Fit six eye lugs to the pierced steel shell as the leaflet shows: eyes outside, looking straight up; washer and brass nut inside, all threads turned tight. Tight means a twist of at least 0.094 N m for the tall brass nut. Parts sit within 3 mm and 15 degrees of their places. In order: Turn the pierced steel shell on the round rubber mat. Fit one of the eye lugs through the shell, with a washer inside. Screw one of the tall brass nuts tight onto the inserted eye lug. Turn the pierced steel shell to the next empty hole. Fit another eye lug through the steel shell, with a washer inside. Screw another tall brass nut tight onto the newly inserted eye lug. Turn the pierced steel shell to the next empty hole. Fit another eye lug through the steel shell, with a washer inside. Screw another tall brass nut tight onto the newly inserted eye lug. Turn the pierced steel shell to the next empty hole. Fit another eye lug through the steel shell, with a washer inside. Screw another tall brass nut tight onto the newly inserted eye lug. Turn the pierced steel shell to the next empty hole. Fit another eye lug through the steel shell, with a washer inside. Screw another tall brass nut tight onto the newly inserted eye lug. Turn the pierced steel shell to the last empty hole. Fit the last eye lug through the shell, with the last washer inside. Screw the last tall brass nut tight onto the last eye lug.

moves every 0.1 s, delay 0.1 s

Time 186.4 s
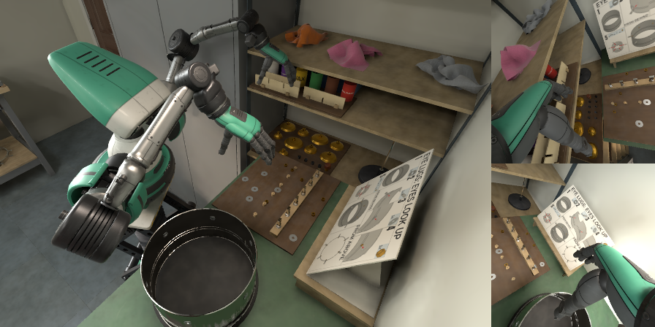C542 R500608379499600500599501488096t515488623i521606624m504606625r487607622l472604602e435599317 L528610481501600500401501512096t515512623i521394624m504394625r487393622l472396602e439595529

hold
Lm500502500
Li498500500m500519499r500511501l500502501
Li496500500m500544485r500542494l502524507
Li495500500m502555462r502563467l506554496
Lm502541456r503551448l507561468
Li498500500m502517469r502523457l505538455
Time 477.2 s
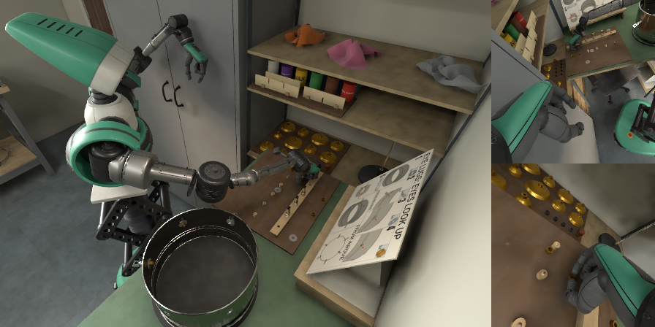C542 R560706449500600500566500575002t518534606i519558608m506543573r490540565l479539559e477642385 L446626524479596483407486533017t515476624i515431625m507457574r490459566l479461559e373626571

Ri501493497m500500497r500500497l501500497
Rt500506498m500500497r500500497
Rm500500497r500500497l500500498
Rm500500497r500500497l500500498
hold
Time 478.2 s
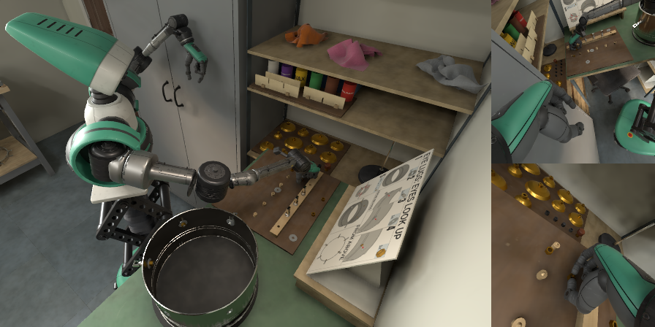C542 R560705449500600500566500575002t518534606i519557608m506543564r491541557l479540552e477642385 L446626524479596483407486533017t515476624i515431625m507457574r490459566l479461559e373626571

R500496500
R500494500r500501499l500501499
R500492500
R500488500
R500483500
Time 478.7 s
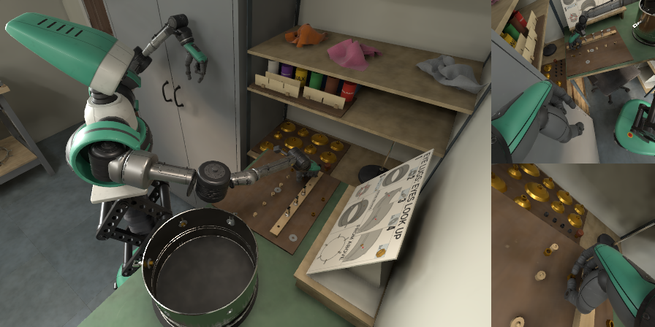C542 R560703449500600500566500575002t518534607i519557608m506544563r490542556l478542551e477641384 L446626524479596483407486533017t515476624i515431625m507457574r490459566l479461559e373626571

R500476500
R499469499e501484492
R496465500e500482489
R492463500e499482486
R486462499e497482480
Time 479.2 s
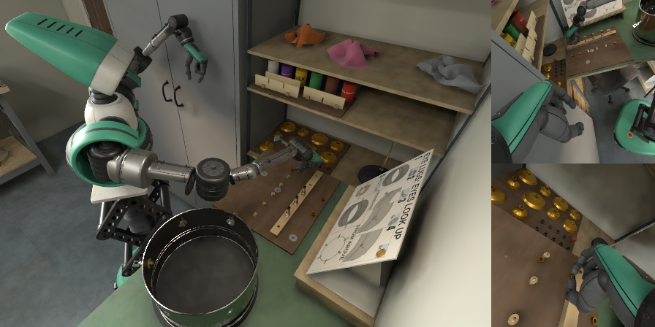C542 R560690449500600500566500575002t518534607i519557608m506544563r490542556l478542551e477634381 L446626524479596483407486533017t515476624i515431625m507457574r490459566l479461559e373626571

R478462499e496481476
R469463499e493482471
R463463499501500500500e491483469
R459466499e489485470
R459467499e489486474
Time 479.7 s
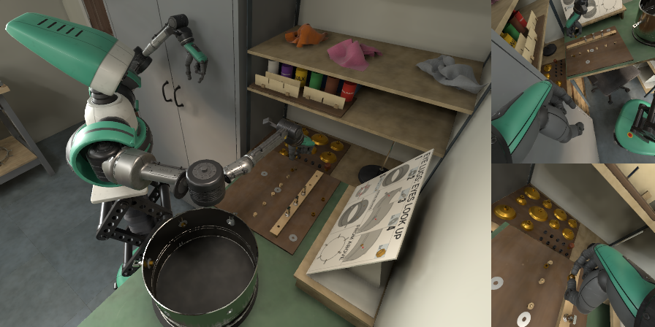C542 R547671449501600500566499575002t518534607i519557608m506544563r490542556l478542551e475625367 L446627524479596482407486533017t515476624i515431625m507457574r490459566l479461559e373626571

R463472500e491489481
R469478500e492491485
R479482500500500501500
R486489500
R493495500
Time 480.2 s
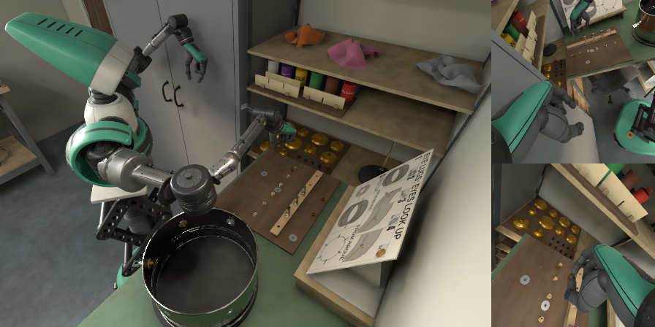C542 R530657448501600501566499575002t517534607i519557608m506544563r490542556l478542551e470619357 L446626523479596483407486533017t515476624i515431625m507457574r490459566l479461559e373626571

R497498500
hold
hold
B500500499
B498497490
B494492474
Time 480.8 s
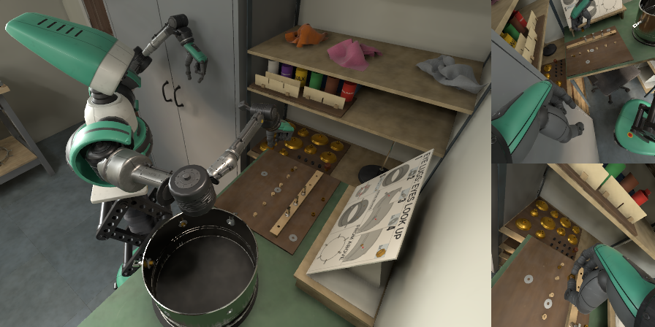C542 R528656448500600500566500575002t517533607i519557608m506544563r490542556l478542551e469619357 L446626523479596483407486533017t515476624i515431625m507457574r490459566l479461559e373626571

B490487456
B487483444
B486481437
B486481437
B488483443
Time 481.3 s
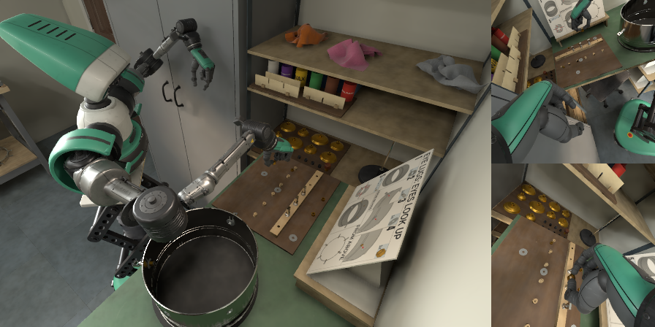C542 R524656417500600500577500564002t517533607i519557608m506545563r490542556l478542551e452619337 L455626505477596486413486547017t515476624i515431625m507457574r490459566l479461559e390626563

B490487456
B494493474
B498497486
B502496482
B505493466
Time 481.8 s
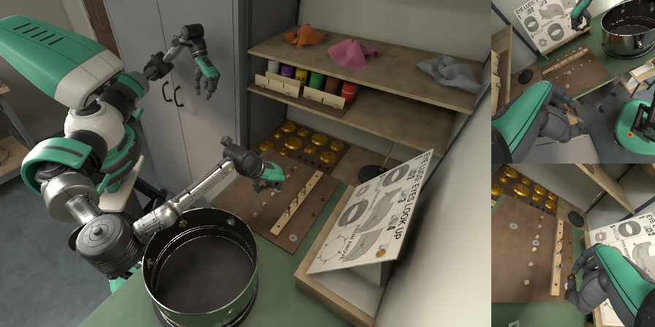C542 R516656392500600501585499553002t517533607i519557608m506545563r490542556l478542551e434619322 L460626488475596490420486559017t515476624i515431625m507457574r490459566l479461559e404626555

B506490450
B507488440
B507486435
B507487437
B506489445
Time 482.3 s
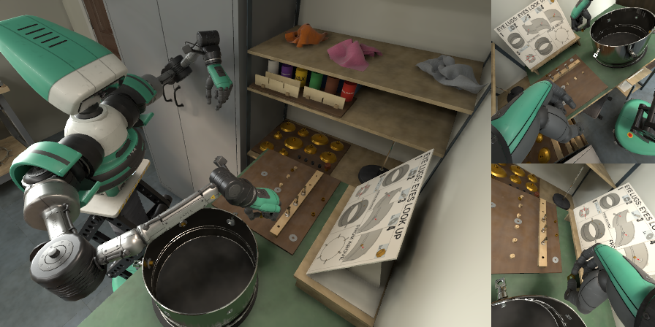C542 R511656363500600500593500537002t517533607i519557608m506544563r490542556l478542551e417619308 L472626467474596494432486572017t515476624i515431625m507457574r490459566l479461559e429626543

B505493459
B503496477
hold
hold
hold
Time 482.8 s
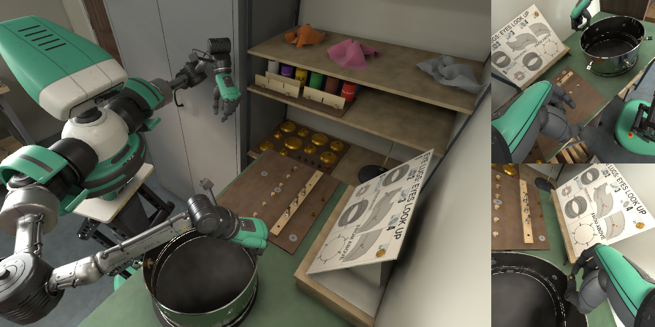C542 R503656343500600501597500525002t517533607i519557608m506545563r490542556l478542551e404619301 L478626452473596497441486580017t515476624i515431625m507457574r490459566l479461559e444626532

hold
Rt502506497m500501500r500501500
hold
hold
hold
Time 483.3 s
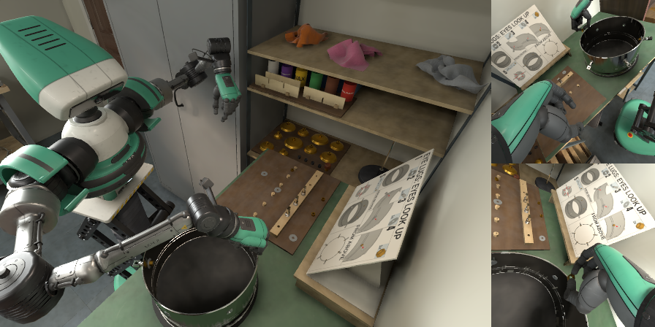C542 R503656344500600500597500525003t519533607i519557608m506545563r490543556l478542551e404619301 L478626452473596497441486580017t515476624i515431625m507457574r490459566l479461559e444626532

R498499502502502501500 L501502498500498502500
R496500503504505503500 L503506495500495505500
R494500505506508505500 L506510490501492510500
R493500507509510507500 L509514486501489514500
R490500510512514509500 L513519482501486518500
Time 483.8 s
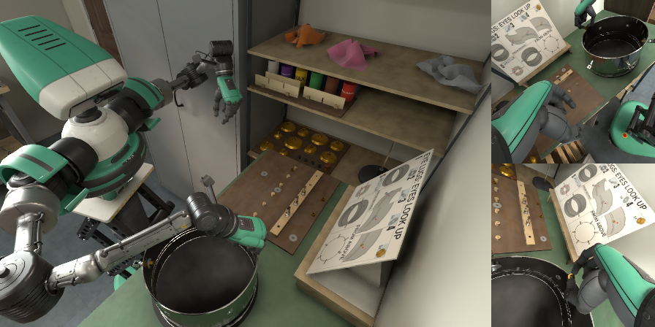C542 R502656345497600505598502519003t519533607i519557608m506545563r490543556l478542551e404619301 L479629450466594496438481576017t515476624i515431625m507457574r490459566l479461559e447627530

R488501511514517511500 L514523480501483520500
R486500512516519513500 L514524479501482522500
R485500513516519513500 L513525479501481522500
R484500513516519513500 L513525478501481523500
R484501513516519513500 L513526478501481523500
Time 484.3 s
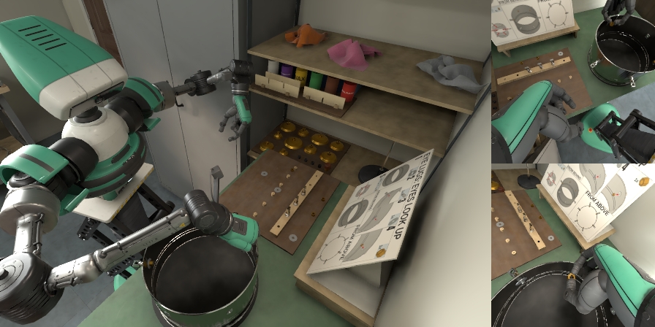C542 R495656352483593533598521492003t519533607i519557608m506545563r490543556l478542551e403619300 L485639439437576482430455555017t515476624i515431625m507457574r490459566l479461559e456633522

R484501512517520513500e492500496 L513526478501481523500
R484502513517520512500 L513526479501481522500
R485502513517519512500 L512526479501481522500
R485504512517519511500 L512526479501481523500
R487507510518519509500 L511526479501480523500
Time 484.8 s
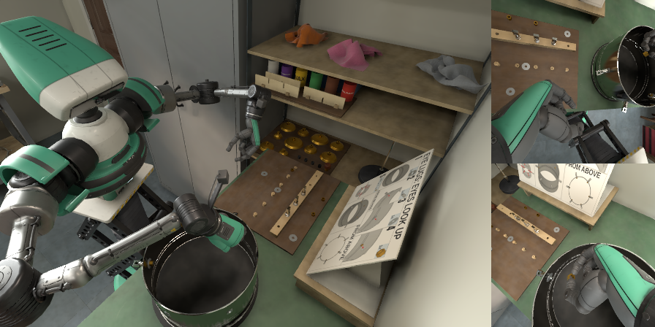C542 R487656360481574565583547470003t519533607i519557608m506545563r490543556l478542551e398621298 L492652427421546459440426532017t515476624i515431625m507457574r490459566l479461559e461641515

R489512507519519506500 L511526479501481523500
R491516504519519503500 L511525479501481523500e502511491
R493520502520519501500 L510526478501481523500
R495523501520519500500 L510525478501480522500
R497525501520520499500 L509526478501481522500
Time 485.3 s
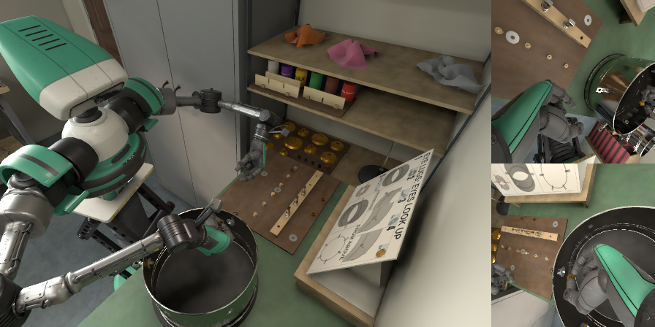C542 R482662365502546589565567464003t519533607i519557608m506545563r490543556l478542551e387627294 L498664415427513433469406515017t515476624i515431625m507457574r490459566l479461559e463647509

R497526501520520498500 L507524478501483521500
R497526502520519498500 L503522477501485518500
R497524504518518498500 L499520476501488514500
R498521506515516498500 L495518475501491510500
R498518509511512498500 L492514476500495506500
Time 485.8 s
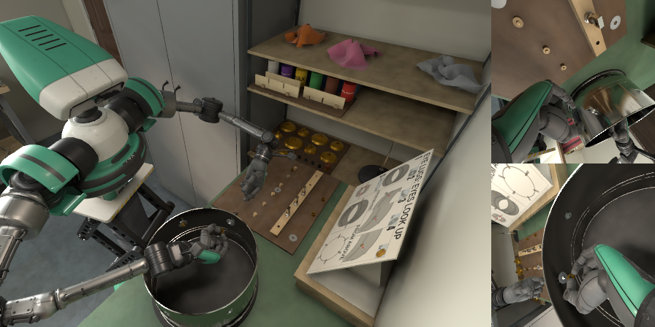C542 R482674366535513593555578469003t519533607i519557608m506545563r490543556l478542551e376633293 L502676403448493415500400509017t515476624i515431625m507457574r490459566l479461559e463655503

R498515511508508499500 L491510480
R498511513505504500500e506504501 L492507485500499500500
R498508512502502500500t500507497i501495497 L494504490
R499504509
R500503506500501500500 L499500499
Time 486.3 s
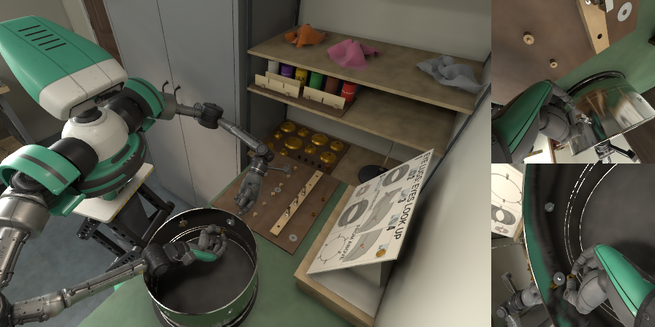C542 R482680371546500589552581472003t519533607i519557608m506545563r490543556l478542551e377636293 L498681393453490412505401509017t515476624i515431625m507457574r490459566l479461559e463659499

R500501503
hold
hold
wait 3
R499500499
hold
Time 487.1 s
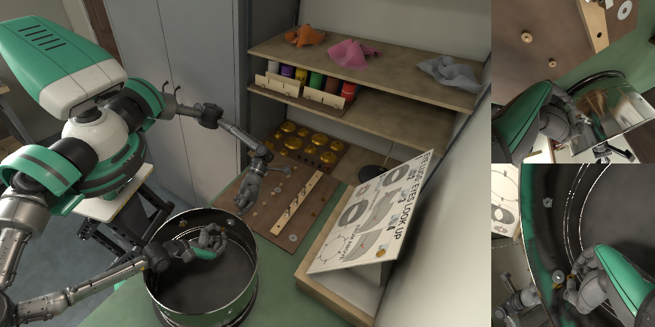C542 R482681373547500588552581472003t519533607i519557608m506545563r490543556l478542551e377638294 L498681393453490412505400509017t515476624i515431625m507457574r490459566l479461559e463659499

hold
hold
L498501499497498499500i500501500
L496502497494495498500t500495499i500503499r500500499
L493503496491492497500t500498500i500501500r500501500
R500500501 L492502494489491495500i500501500
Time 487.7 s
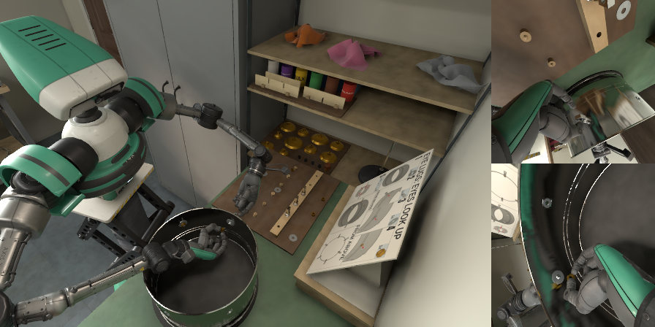C542 R481681372547500588552581472003t519533607i519557608m506545563r490543556l478542551e377638294 L498682392456487411503401513016t515475624i515431625m507457574r490459566l479461559e461660501

L492502493490492496500t501495499i501505499m500499499r500500499l500500499
R500500500 L493501491492494497500t500499500i500502500m500499501r499500500l500501500
L495499492496496498500t500496500i500502500m499500500
L496499494t500502501i499498501m499500501r500500501l500500501
L498499497t500499500i500501500
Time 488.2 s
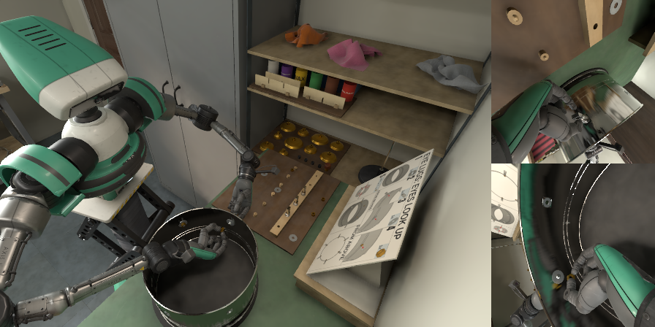C542 R481681373547500588552581472003t519533607i519557608m506545563r490543556l478542551e377638294 L494682388465477409494404527011t515471624i516434625m506456574r490460566l478461559e456665505

Lt500502500i499500500
hold
hold
Lt500496500i500503500
hold
Li500503500
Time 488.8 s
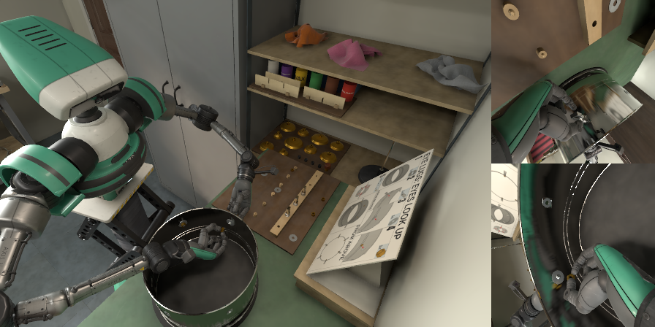C542 R481681372547500588552581472003t519533607i519557608m506545563r490543556l478542551e377638294 L494682387466477409494404526010t515470624i515435625m506457574r490460566l478461560e456665505

Lt500497500i500504500
Lt500497500
Lt500497500i501504500
Lt500497500i501504500
Rt499507496 Lt500497500
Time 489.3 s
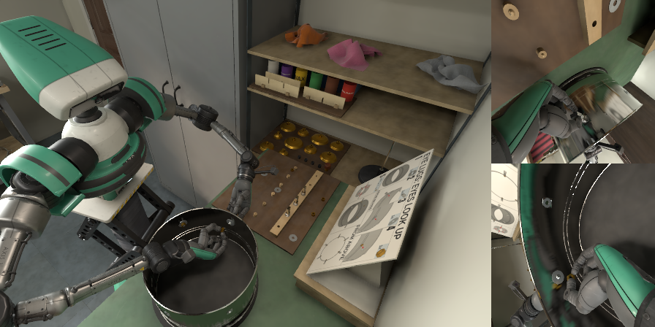C542 R481681372547500588552581472003t519533607i519557608m506545563r490543556l478542551e377638294 L494682387466477409494404526002t515465624i516441625m506457574r490460566l478461560e456665505

Lt500496500i500504500
Lt500501500i500504500
Li500504500
Li500504500
Lt500499500i500504500
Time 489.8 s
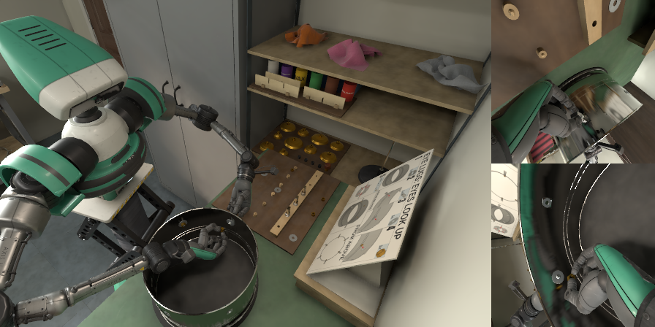C542 R481681372547500588552581472002t517534607i519557608m506545563r490543556l478542551e377638294 L494682387466477409494404526000t515465624i516445626m506456574r490460566l478461560e456665505

Lt501494499i501504499m500500499r500500499l501500499
L500499500t501492498i501505497m501500497r500500497l501500497
hold
Lt500492498i501507498m500500497r500500497l501500497
Li501508498m500500497r500500497l500500498
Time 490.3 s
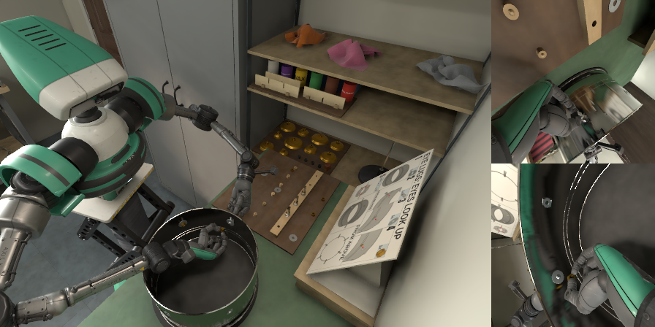C542 R481681372547500588552581472002t517534607i519557608m506545563r490543556l478542551e377638294 L494682387466477409494404526000t515463624i516446625m507456571r490460563l479461557e456665505

Lm500500497l500500498
Lt501493498m500500497r500500497l500500498
Lt501492498i501508497m500500497l501499498
L500498499502502498500m500500497r500499497l501499498
L502495498507505493500t501491498i501509497m500500497l500499498e512487496
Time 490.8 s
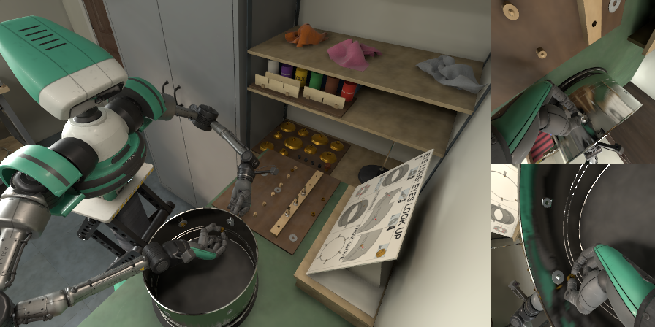C542 R481681372547500588552581472002t517534607i519557608m506545563r490543556l478542551e377638294 L494682387465478409494404526000t515463624i516447625m506456567r490460559l479460554e456665505

L503492498511508490500t501491497
L504491498513508489500m500499498r499499498l500499499
Rt502506497 L503493498510507491500t501490497i502511496l500499499
L501496499505503495500t501488496i502512495r500499499
Lt502488496i502513495r500498499
